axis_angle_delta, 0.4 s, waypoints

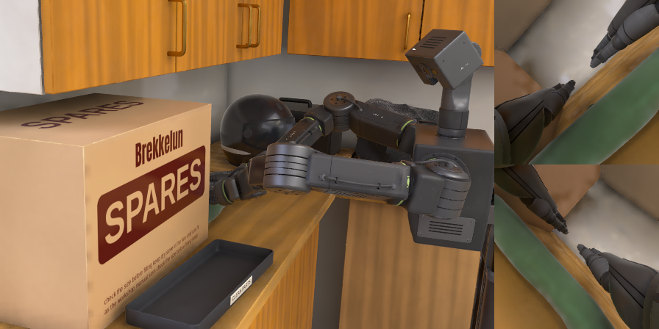R 659 -66 12, 47 12 -88, 85 23 48, 25, tips 48 87 63, 23 120 81, 3 129 85, -15 121 82, -34 103 71. L 667 61 12, 48 -2 -88, -88 5 -48, 24, tips 46 -87 63, 22 -120 81, 4 -126 89, -14 -121 82, -34 -103 71. Base. Camera 145 1403 515, 26 -93 -25, -96 -28 4

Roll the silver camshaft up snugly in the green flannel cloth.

right position: -4.5 -0.2 0.2; rotation: -0.22 0.97 -0.03 1.6; gripper: 2.5; thumb: -0.1 0.0 0.0; index: 0.0 0.0 0.0; middle: 0.0 0.0 0.0; ring: 0.0 0.0 0.0
left position: -4.4 -0.1 0.2; rotation: 0.04 0.96 -0.29 1.5; gripper: 2.4; thumb: 0.0 0.0 0.0; index: 0.0 0.0 0.0; middle: 0.0 -0.2 -0.3; ring: 0.0 0.0 0.0; little: 0.0 0.1 0.1
base: 0.0 0.0 0.0
